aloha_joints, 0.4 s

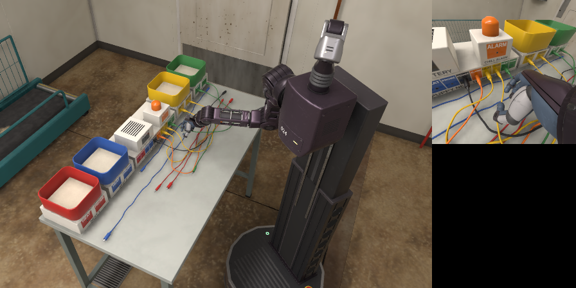R joints -21 16 38 101 2 -59 89, 283 -513 77, 52 0 -85, -22 -97 -14, 14, tips 14 21 91, 14 58 92, 5 37 62, -8 34 55, -18 33 50. Torso joints 839. Base. Camera 791 651 1262, -36 -61 -70, -88 48 4
[-0.368, 0.288, 0.661, 1.757, 0.034, -1.035, 1.560, 0.17, 0.014, 0.021, 0.091, 0.014, 0.058, 0.092, 0.005, 0.037, 0.062, -0.008, 0.034, 0.055, -0.018, 0.033, 0.050, 0.839, 0.000, 0.000, 0.000]

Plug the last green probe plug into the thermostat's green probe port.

[-0.569, 0.352, 0.505, 1.880, 0.180, -0.831, 1.367, 0.17, 0.014, 0.020, 0.090, 0.015, 0.058, 0.092, 0.005, 0.037, 0.062, -0.008, 0.034, 0.055, -0.018, 0.033, 0.050, 0.839, 0.000, 0.000, 0.000]
